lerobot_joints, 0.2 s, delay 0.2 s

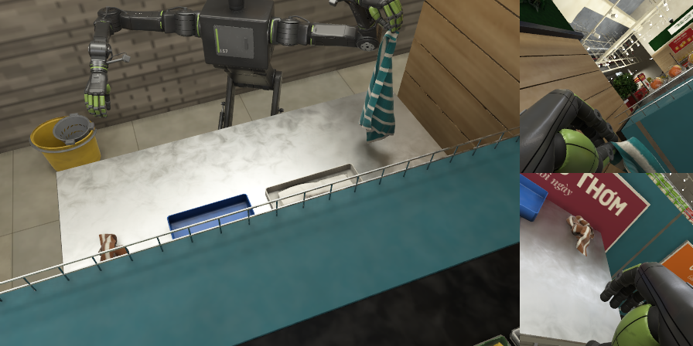R joints 109 84 -99 105 -97 46 -166, 519 -397 1051, 30 5 -95, 93 19 30, 49, tips 15 15 124, 21 79 125, 4 78 125, -13 79 122, -27 81 110. L joints 114 87 -48 112 -140 95 -147, 333 583 1369, 53 55 -65, -45 -46 -76, 0, tips 14 -45 121, 20 -56 126, 4 -50 123, -12 -48 122, -28 -50 109. Torso joints 382. Base. Camera 1622 425 2164, -62 -14 -77, -19 98 -2
{"right_j1.pos": 109.4, "right_j2.pos": 83.9, "right_j3.pos": -99.1, "right_j4.pos": 105.2, "right_j5.pos": -97.3, "right_j6.pos": 45.7, "right_j7.pos": -165.6, "right_grip.pos": 51, "right_thumb_x.pos": 14.7, "right_thumb_y.pos": 14.7, "right_thumb_z.pos": 124.5, "right_index_x.pos": 21.2, "right_index_y.pos": 78.6, "right_index_z.pos": 125.3, "right_middle_x.pos": 3.7, "right_middle_y.pos": 78.4, "right_middle_z.pos": 125.5, "right_ring_x.pos": -12.8, "right_ring_y.pos": 79.5, "right_ring_z.pos": 121.5, "right_little_x.pos": -27.3, "right_little_y.pos": 81.1, "right_little_z.pos": 109.5, "left_j1.pos": 113.8, "left_j2.pos": 87.3, "left_j3.pos": -48.0, "left_j4.pos": 111.9, "left_j5.pos": -140.4, "left_j6.pos": 94.8, "left_j7.pos": -147.1, "left_grip.pos": 0, "left_thumb_x.pos": 13.6, "left_thumb_y.pos": -45.1, "left_thumb_z.pos": 121.4, "left_index_x.pos": 20.3, "left_index_y.pos": -55.6, "left_index_z.pos": 125.8, "left_middle_x.pos": 3.9, "left_middle_y.pos": -50.0, "left_middle_z.pos": 123.0, "left_ring_x.pos": -12.2, "left_ring_y.pos": -48.0, "left_ring_z.pos": 121.6, "left_little_x.pos": -28.0, "left_little_y.pos": -50.1, "left_little_z.pos": 109.4, "t1.pos": 382.2, "forward.pos": 0.0, "left.pos": 0.0, "turn_left.pos": 0.0}

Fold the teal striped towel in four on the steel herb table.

{"right_j1.pos": 109.5, "right_j2.pos": 83.6, "right_j3.pos": -99.1, "right_j4.pos": 105.5, "right_j5.pos": -97.7, "right_j6.pos": 46.0, "right_j7.pos": -165.1, "right_grip.pos": 50, "right_thumb_x.pos": 14.7, "right_thumb_y.pos": 14.6, "right_thumb_z.pos": 124.5, "right_index_x.pos": 21.2, "right_index_y.pos": 78.5, "right_index_z.pos": 125.3, "right_middle_x.pos": 3.7, "right_middle_y.pos": 78.4, "right_middle_z.pos": 125.4, "right_ring_x.pos": -12.8, "right_ring_y.pos": 79.6, "right_ring_z.pos": 121.5, "right_little_x.pos": -27.3, "right_little_y.pos": 80.8, "right_little_z.pos": 109.5, "left_j1.pos": 113.6, "left_j2.pos": 87.8, "left_j3.pos": -48.2, "left_j4.pos": 111.6, "left_j5.pos": -140.3, "left_j6.pos": 94.2, "left_j7.pos": -147.1, "left_grip.pos": 0, "left_thumb_x.pos": 18.6, "left_thumb_y.pos": -64.0, "left_thumb_z.pos": 112.1, "left_index_x.pos": 19.9, "left_index_y.pos": -39.5, "left_index_z.pos": 119.4, "left_middle_x.pos": 4.3, "left_middle_y.pos": -46.7, "left_middle_z.pos": 121.2, "left_ring_x.pos": -12.2, "left_ring_y.pos": -48.0, "left_ring_z.pos": 121.6, "left_little_x.pos": -27.9, "left_little_y.pos": -50.1, "left_little_z.pos": 109.4, "t1.pos": 382.3, "forward.pos": 39.1, "left.pos": -96.0, "turn_left.pos": 9.3}
